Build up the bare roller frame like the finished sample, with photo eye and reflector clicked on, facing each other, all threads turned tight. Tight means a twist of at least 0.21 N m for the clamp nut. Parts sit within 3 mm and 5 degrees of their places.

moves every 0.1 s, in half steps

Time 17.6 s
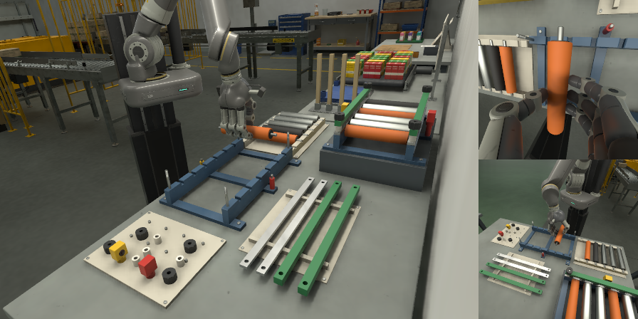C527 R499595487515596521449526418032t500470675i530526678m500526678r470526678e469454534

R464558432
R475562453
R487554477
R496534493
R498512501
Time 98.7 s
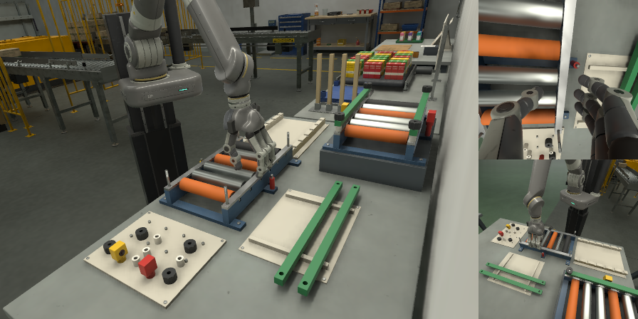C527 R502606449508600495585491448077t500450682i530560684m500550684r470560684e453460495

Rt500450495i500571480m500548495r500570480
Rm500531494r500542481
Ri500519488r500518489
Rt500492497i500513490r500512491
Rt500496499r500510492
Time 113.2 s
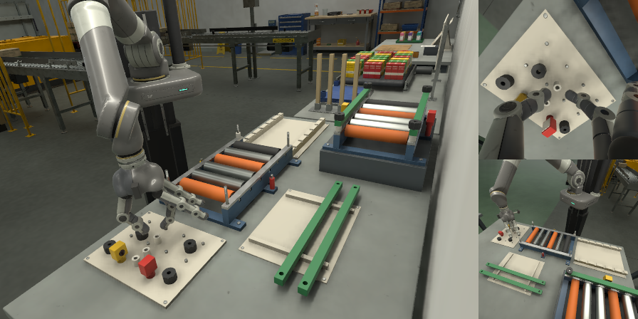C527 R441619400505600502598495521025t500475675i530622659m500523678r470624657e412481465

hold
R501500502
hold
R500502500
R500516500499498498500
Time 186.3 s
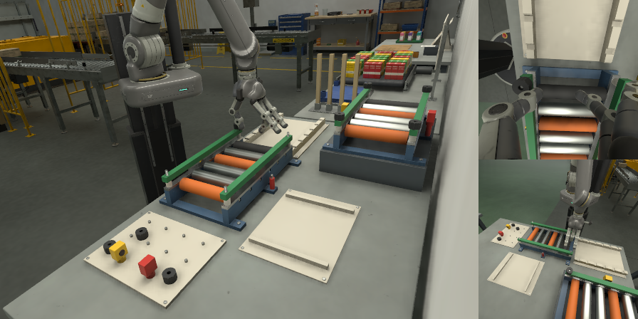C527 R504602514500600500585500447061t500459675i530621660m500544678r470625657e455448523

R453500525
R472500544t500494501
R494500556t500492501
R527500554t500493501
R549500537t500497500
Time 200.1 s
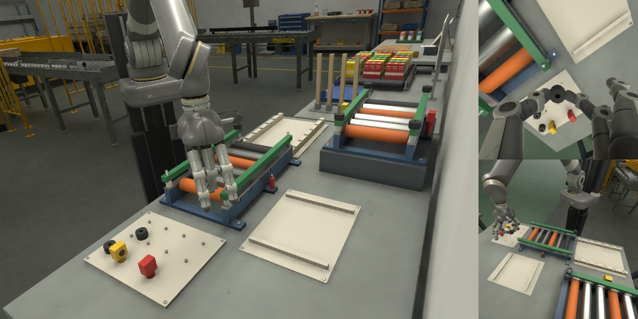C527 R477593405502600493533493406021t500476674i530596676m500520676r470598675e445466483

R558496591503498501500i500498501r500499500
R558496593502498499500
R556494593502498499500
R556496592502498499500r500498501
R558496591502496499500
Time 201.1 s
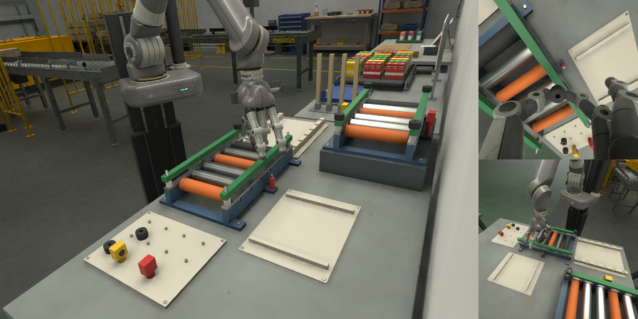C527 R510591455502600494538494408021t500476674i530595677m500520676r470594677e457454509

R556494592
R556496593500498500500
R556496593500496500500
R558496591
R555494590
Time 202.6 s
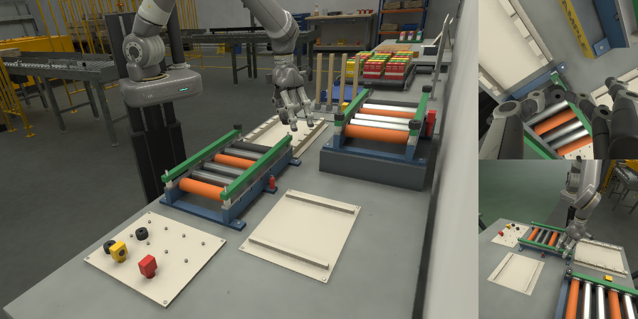C527 R537591498503600495540494408021t500476674i530595677m500520676r470594677e468454528

R507540502
R506538500
R503530501
R500522500
R500518500
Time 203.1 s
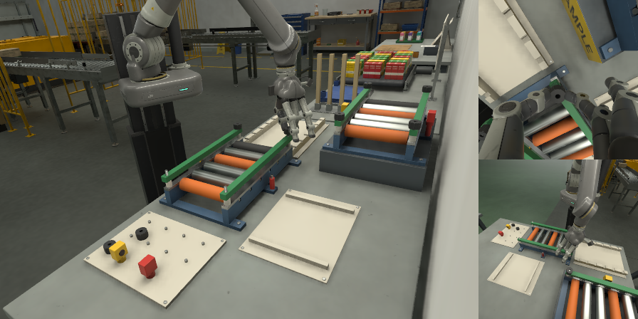C527 R538600498503600495540495408021t500476674i530595677m500520676r470594677e473458526

R500516500500508500500
R500510500500546500500
R500504500500586500500
R500504500500606500500
R500502500500610500500
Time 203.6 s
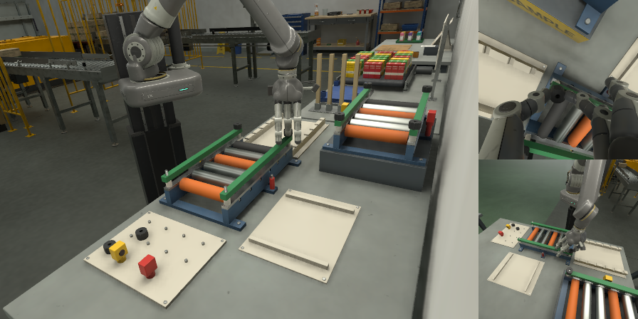C527 R538601499500600495486495401021t500476674i530595677m500520676r470594677e477461532

R498502501498610501500
R500504500498602501500
R500502500500564500500
R500502500500522500500
hold
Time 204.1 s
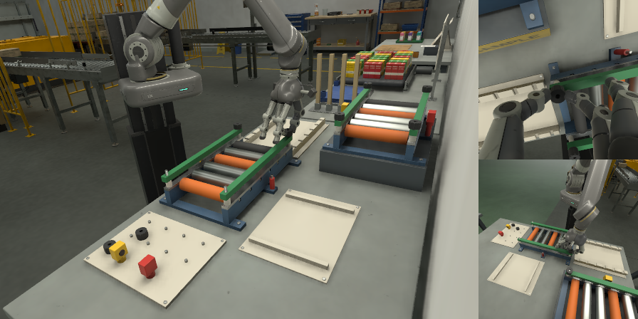C527 R538601499497600496426495433021t500476674i530595677m500520676r470594677e481463539

hold
R498504501505500496500t500510497m500484494
R499504498508492493500t500499500m500499500
R499502498507454496500t500498500m500501500
R500504500504412499500t500498500m500503501
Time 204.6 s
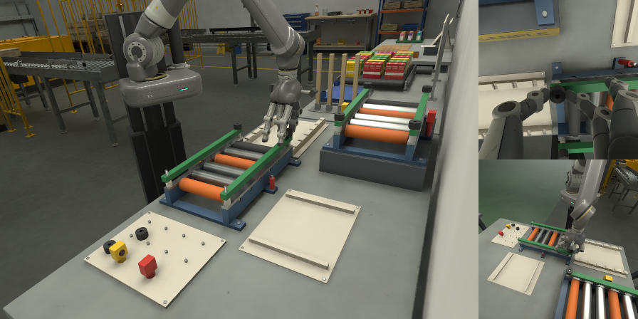C527 R538602498500600500444499417025t500473675i530595677m500522676r470594677e479462535

R500502500502394499500t500497500m500503500
R500498500500390500500t500492500i500509496m500509500r500509496
R500498500500390500500t500480500i500517491m500520500r500517491
R503500497500400500500t500482500i500517490m500518501r500521487
R510502478502438499500t500488500i500515490r500518487
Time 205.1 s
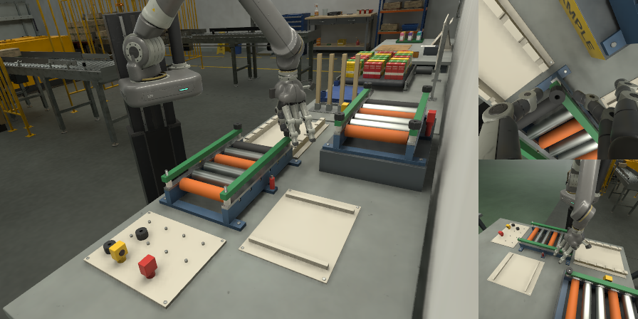C527 R539602498500600499537499407060t500457675i530610668m500540677r470612667e475461525

R518504463t500495501i500512491m500505501r500512491
R533502471i500512490r500510492
R546500486
R546500473i500506495
R532500454t500505499r500502498
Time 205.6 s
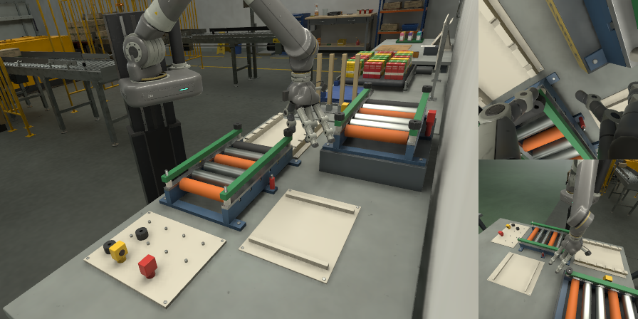C527 R548602490500600500540500408069t500450676i530624657m500543678r470624658e480467519

R503500442t500506499
R473500446t500506499
R446500469t500504500
R437500501
R455498531t500499501
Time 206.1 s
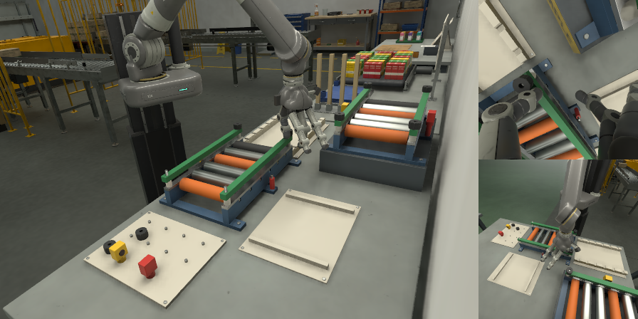C527 R539602483500600500540500408062t500458675i530625657m500543678r470625657e476465515

R478500549t500497501
R504500553
R528500550t500493500
R554500538500500500500t500492500
R569500514t500496500
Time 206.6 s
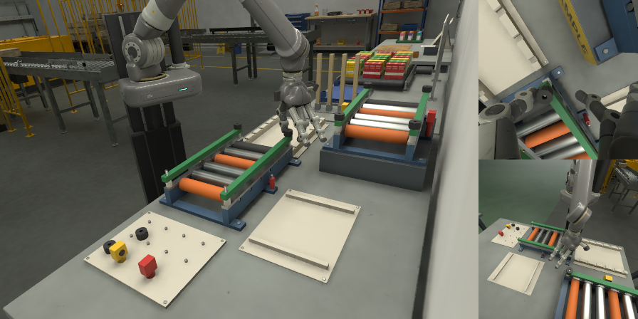C527 R543602494500600500542500409070t500450676i530625657m500543678r470625657e477464520

R554500477t500501500
R529498451t500503500
R501498443t500504500
R474500445t500506500
R448500466t500505500
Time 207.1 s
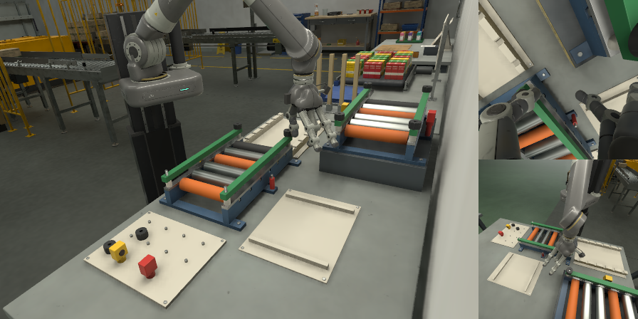C527 R546603482500600500540500408064t500456676i530625657m500543678r470625657e480468516

R433500494t500502500
R449500533t500499500
R478500551t500498500
R505500551
R529498547t500494500
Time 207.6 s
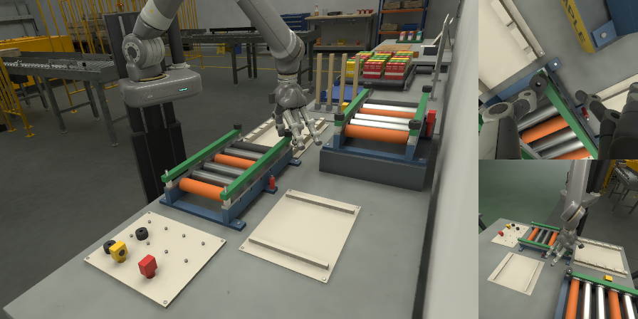C527 R536603488500600500541500409061t500459675i530625657m500543678r470625657e475463518

R554498538
R567500513t500498500
R552502478t500502500
R529498451t500503500
R501498443t500504500
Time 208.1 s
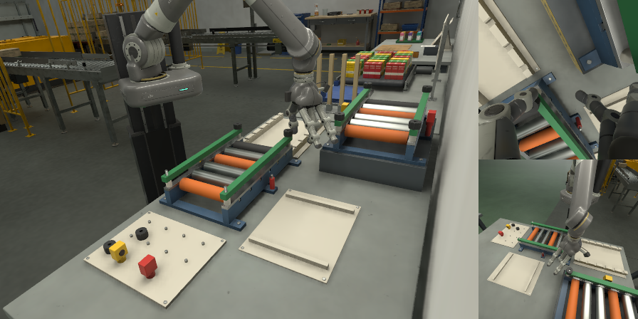C527 R549602488500600500540500409069t500450676i530625657m500543678r470625657e481468519

R474500445t500506500
R447500464
R436498495
R451500532
R478500551t500498500
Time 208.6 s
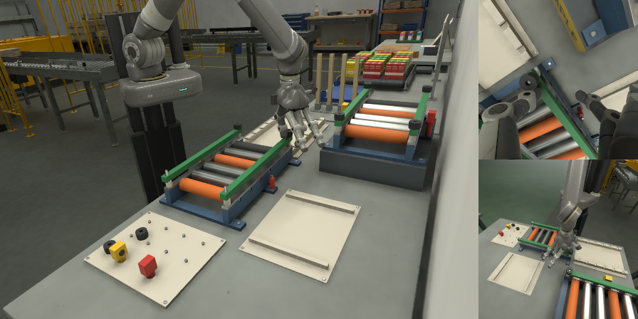C527 R537602485500600500540500408062t500458676i530625657m500543678r470625657e475464516

R506500553t500497500
R526500549t500495500
R533498538t500494500
hold
hold
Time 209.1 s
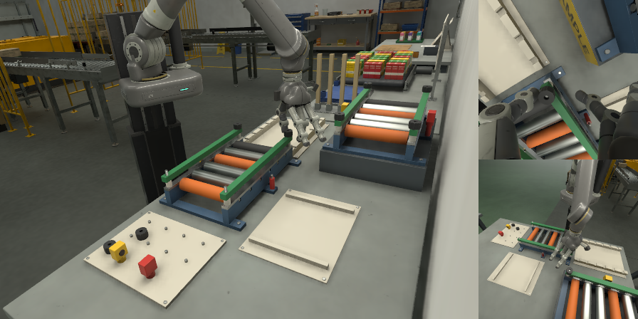C527 R541602494500600500541500409068t500451676i530625657m500543678r470625657e476463521

Rt500501500
R503500497t500502500
R522500497t500503500
R542500493t500504500
R544500474t500506500
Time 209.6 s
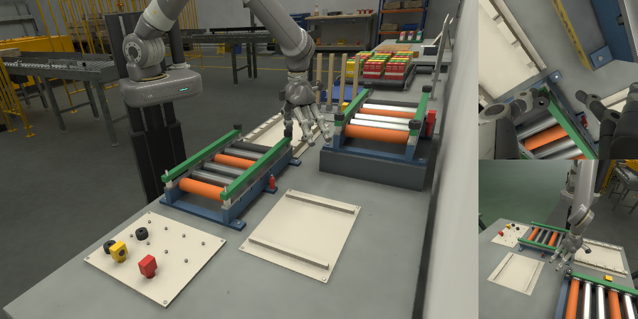C527 R546602493500600500540500409070t500450676i530625657m500543678r470625657e479465521

R532500454
R504500444t500507500
R473500446t500507500
R449500470
R442500501t500501500
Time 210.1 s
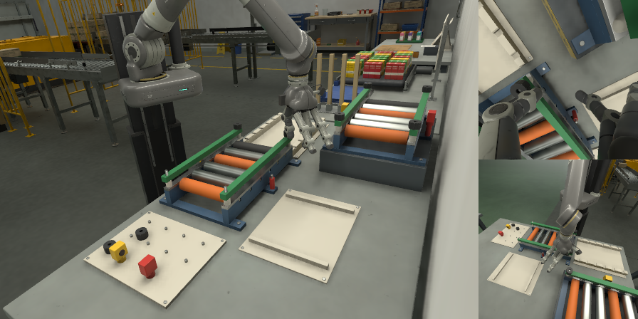C527 R543603482500600500540500408062t500458676i530625657m500543678r470625657e478467515

R455498531t500497500
R477498547t500496500
R504500553t500493500
R530500549t500492500
R556500537t500492501
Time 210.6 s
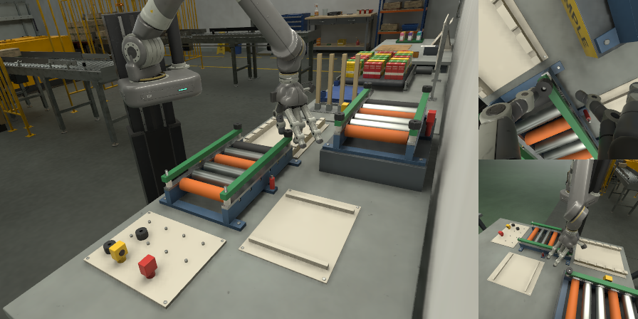C527 R540602493500600500541500409069t500451676i530625657m500543678r470625657e475463520

R566500511t500497500
R549500476t500501500
R527500452t500503500
R502500445t500504500
R474500445t500507500
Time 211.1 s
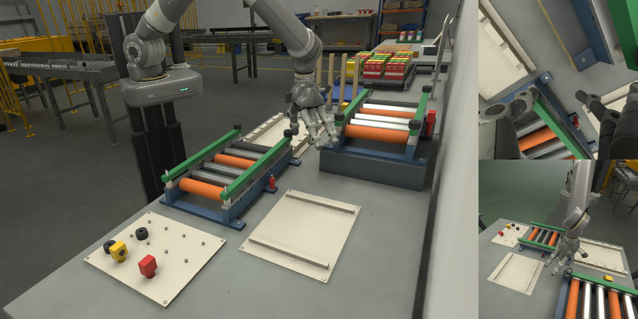C527 R549602485500600500540500408068t500452676i530625657m500543678r470625657e481469517

R448500466
R433498494t500502500
R453498531
R478500551t500498500
R504502553
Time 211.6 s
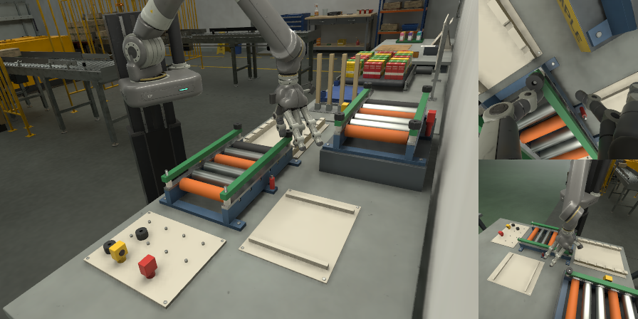C527 R536602487500600500540500409060t500460675i530625657m500543678r470625657e474463518

R528500550t500494501
R556500539t500492501
R569500514
R553500475
R529498451t500502500
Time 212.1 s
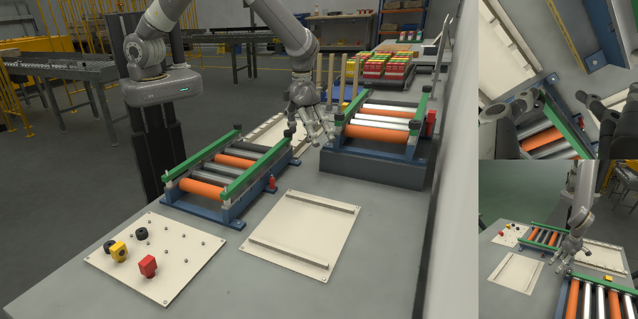C527 R548602490499600500541500409070t500450676i530625657m500543678r470625657e480467520

R500498446t500503499
R473500448t500505499
R448502466t500504499
R436500497
R453500531
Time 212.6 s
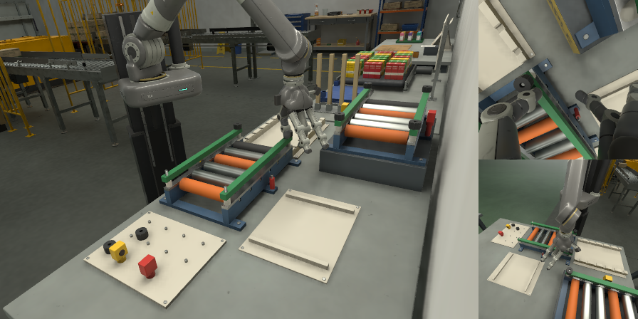C527 R539602483500600500540500408063t500457675i530625657m500543678r470625657e476465515

R476500551t500498501
R504500553t500496501
R525500553t500494501
R523498560495502497500t500493501
R506500553490502495500
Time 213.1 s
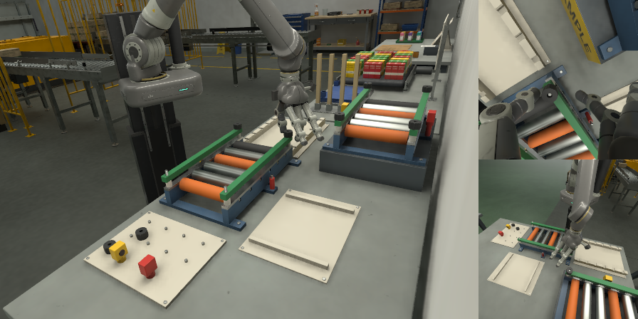C527 R540603497501600497541497409067t500453676i530625657m500543678r470625657e476462523

R489500531492502496500t500500501
Rt500501500
Rt500502500
R504500499500500500500
Rt500504500m500496500
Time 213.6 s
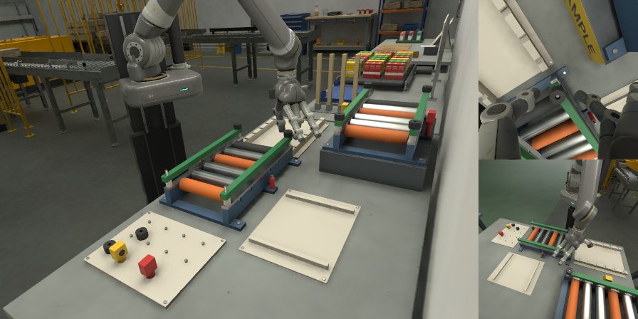C527 R538603499502600495540495408066t500454676i530625657m500543678r470625657e475460527

R498498501t500512500m500488500
Rt500512500m500488500
Rt500513500m500488500
Rt500513499m500488500
Rt500513499m500488500
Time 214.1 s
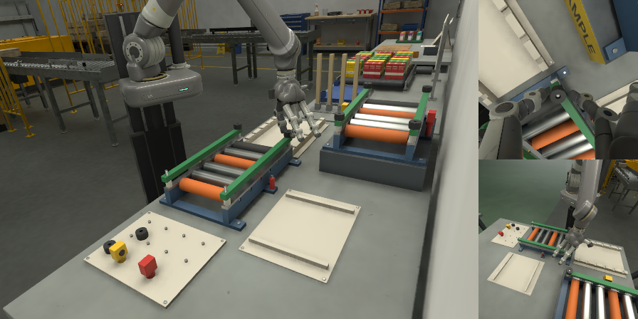C527 R538602499502600495540494408034t500469676i530625657m500527678r470625657e475460527

Rt500504499i500499501m500496499
Rt500510497i500496503m500486495r500495504
Rt500517494i500493506m500475489r500493506
Rt500523491i500493506m500467485r500493506
Ri500492506r500492506
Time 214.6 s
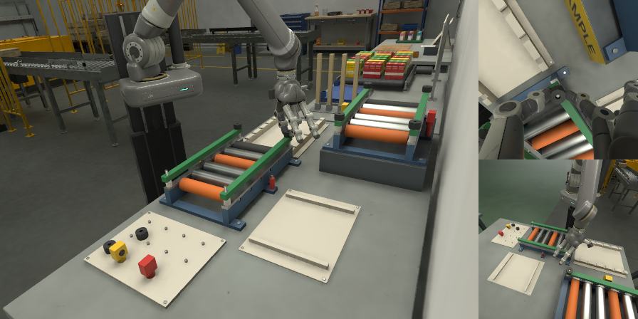C527 R538603499502600495540495408023t500475675i530619662m500522677r470618662e475460527

Ri500492506r500492506
Ri500492506r500492506
Ri500492505r500492505
R500498500500504500500i500492505r500492505
R500498500500532500500i500492505r500492505
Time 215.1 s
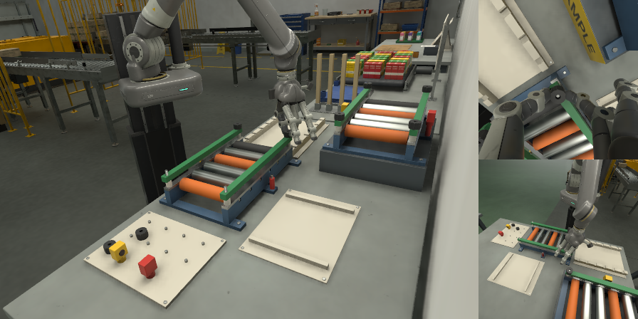C527 R538603499502600495536495407023t500475675i530606671m500522677r470606670e475460527

R500498500500564500500i500492504r500492505
R500498500500576500500r500492504
R498498501500578500500
R498498501500578500500i500495502
R501498502500572500500i500495502r500496501e511508522
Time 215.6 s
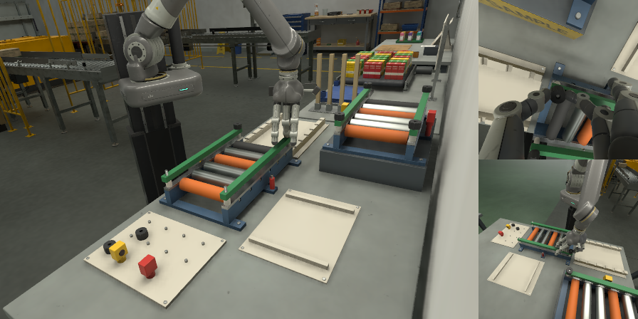C527 R538603499498600495465495406022t500476675i530597675m500522677r470597675e479462534

R501498502500544500500
R499498503500516500500
hold
hold
R501498502500520500500
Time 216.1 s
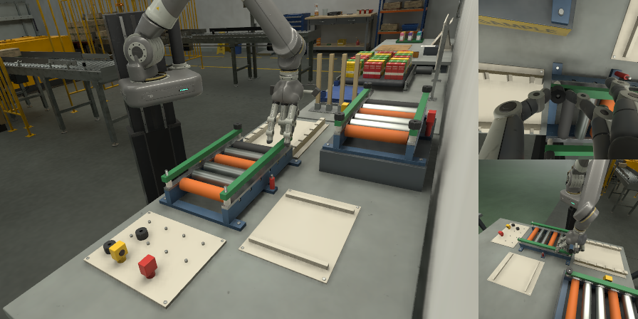C527 R538603499497600495451495413022t500476675i530595676m500522677r470594676e480462536

R501498502500542500500
R501498502500550500500
R501498502500550500500
R499498503500532500500
hold
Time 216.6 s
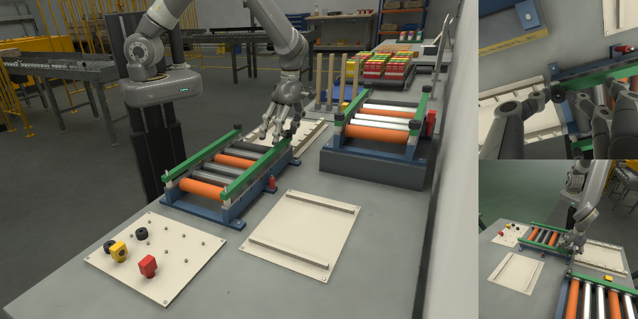C527 R538603499496600496422495437021t500476675i530595676m500522677r470594676e482464539

hold
R501498502500522500500
R501498502500544500500
R501498502500552500500
R501498502500550500500
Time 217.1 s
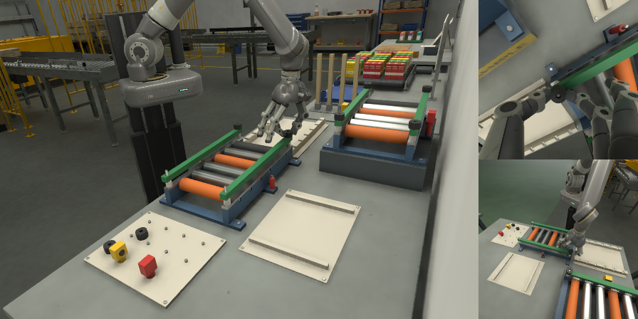C527 R538603499495600498409494459021t500477675i530595676m500522677r470594676e483465542

R501498502500530500500
R501498502500510500500
hold
hold
R501498502500534500500
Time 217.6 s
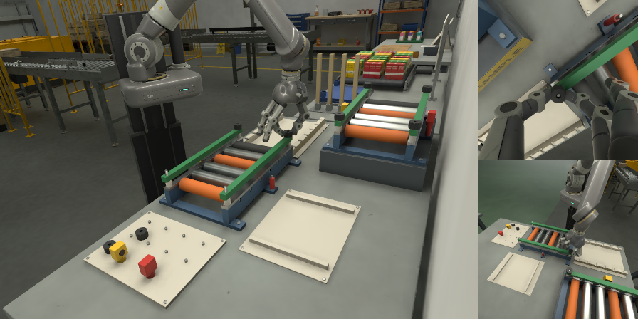C527 R538603499494600498403494475021t500477675i530595676m500521677r470594676e484466543

R501498502500562500500
R500498500500546500500
hold
hold
hold
hold
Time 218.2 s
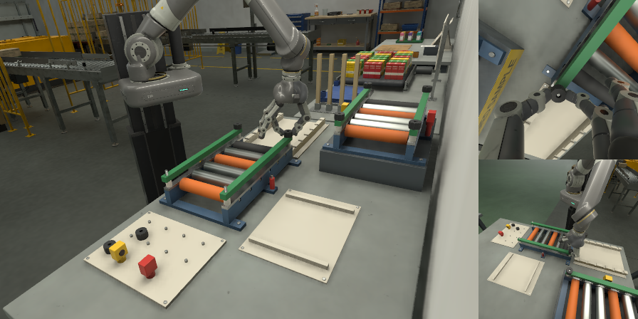C527 R538603499494600500400494500021t500477674i530595676m500521677r470594676e485467545

R500496500
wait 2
Rt500510496m500483494
Rt500501500m500499500
Rt500498500m500501500
Rt500497500m500502500
Rt500496500m500503500
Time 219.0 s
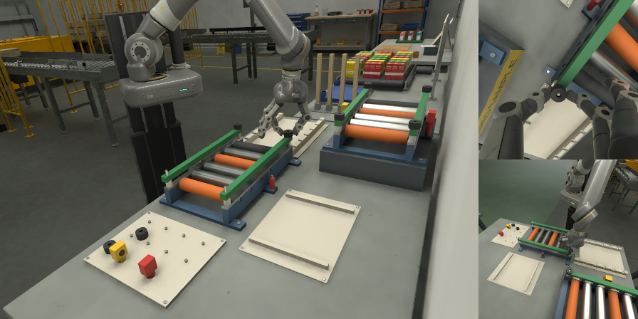C527 R538602499494600500400494501027t500474675i530595676m500525678r470594676e485467545

R500500500500502500500i500502499r500502499
Ri500504498m500503500r500504498
Rt500497500i500513493r500513494
Ri500520489m500502500r500519489
Rt500497500i500520488m500502500r500517490
